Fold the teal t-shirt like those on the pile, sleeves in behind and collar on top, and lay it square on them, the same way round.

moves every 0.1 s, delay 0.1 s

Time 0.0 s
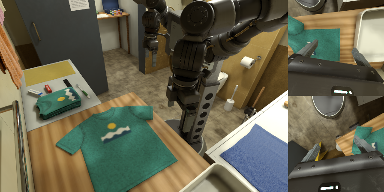C538 R510603464500600500526500404110e481517517 L529597348500600500526500404110e589509358

hold
B502500504
B507500515
B513500530
L500501498 B519501545
B524501557
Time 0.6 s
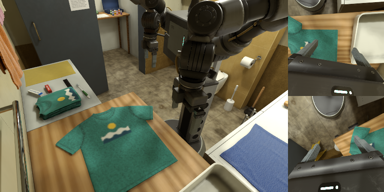C538 R509603460500600500532500405110e478517512 L534597345500600500532500405110e592509358

L501501498 B529502566
R501500499 B531502571
B532502574
B532502572
B530502568
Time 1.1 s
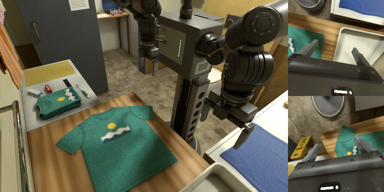C538 R506603436500600500555500416110e463517481 L560597331500600500555500416110e612509359

B527502561
B522501551
B517501537
B510501522
L499498502 B504500509
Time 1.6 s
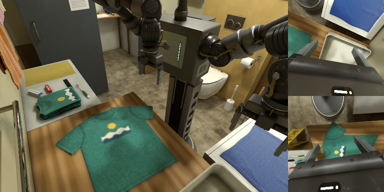C538 R508604418500600500569500428110e457517452 L580597325499600500569501428110e628509363

R499499502 L498499502
hold
R499500501
hold
hold
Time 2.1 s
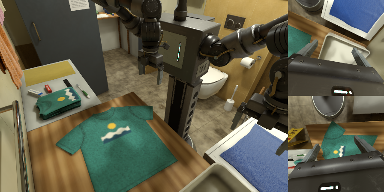C538 R508603418500600500570500428110e457517450 L581597325500600500570500428110e628509363

hold
L500499501
hold
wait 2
R500499500 L500499500
R500495500e500495500 L500495500e500495500
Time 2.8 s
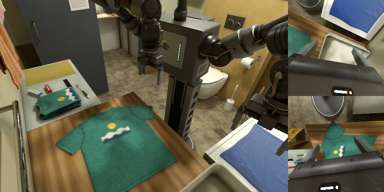C538 R508603418500600500570500428110e457517450 L581597325500600500570500428110e628509364

R500489501e500489500 L500488501e500489500
R500481501e500482500 L500481501e500481500
R500475501e500476501 L500475501e500477501
R500471500e500473502 L500471500e499474502
R500473500e500474502 L500472500e499475502
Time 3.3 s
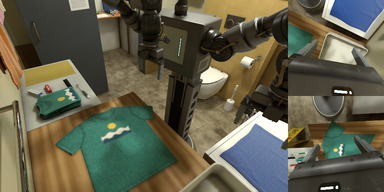C538 R508595418500600500570500428110e457510450 L581589325500600500570500428110e628503364

R500475500e500476501 L500475500e499476501
R499478500e500478500 L499478500e500478500
R500478500e500478500 L499478500e500478500
R500480500e500479499 L500479500e500479499
R500479501e500478499 L500479501e500478500
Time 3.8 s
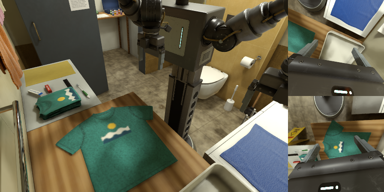C538 R508583418500600500570500428110e457498451 L581577325500600500570500428110e628491364

R500478501e500478500 L500478501e500477500
R500477501e500477500 L500477500e500477500
R500477500e500477500 L500477500e500478500
R499480500e500479499 L500480500e501479498
R500486500e499483497 L500486500e501483497
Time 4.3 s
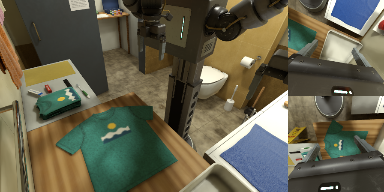C538 R508572418500600500570500428110e457487450 L581566325500600500570500428110e628480364

hold
R500498500
hold
hold
L500498501
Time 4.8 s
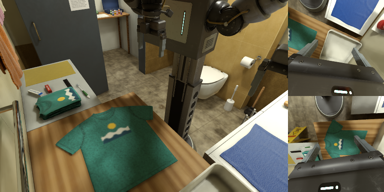C538 R508570418500600500570500428110e457483450 L581564325500600500570500428110e628476363

hold
hold
R500500500 L501501500500500501500
L503503499501500502500
L506505499501500504500
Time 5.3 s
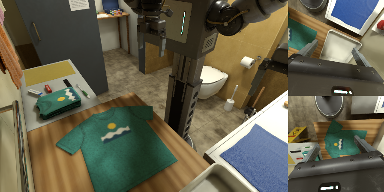C538 R508570418500600500570500428110e457483450 L581564325499600500570501428110e629476364

L509508499502500506500e519511502
L510511500502501508500e523515503
L511515500503501510500e527520502
L509518500503502512500e530527502
L507523500503502513500
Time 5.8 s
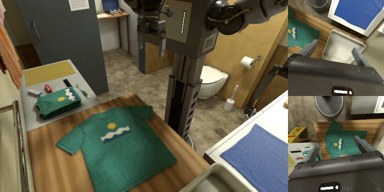C538 R508570418500600500570500428110e457483450 L585569325486599504568513428110e638482364

L503528502503504514500
L499533503504505515500
L493539505504507516500e525551493
L487544506503508515500e519557489
L479550508502511514500e513563485
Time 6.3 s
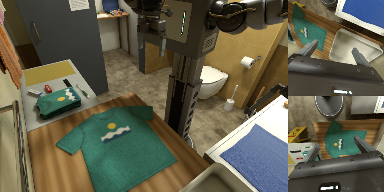C538 R508570418500600500570500428110e457483450 L585585326462592513556533424110e653502363

L471555511502513513500e501565480
L461559515501516511500e491568475
L454560518500519508500e478566470
L448556522498522506500e467560468
L445552525496525504500e458551469
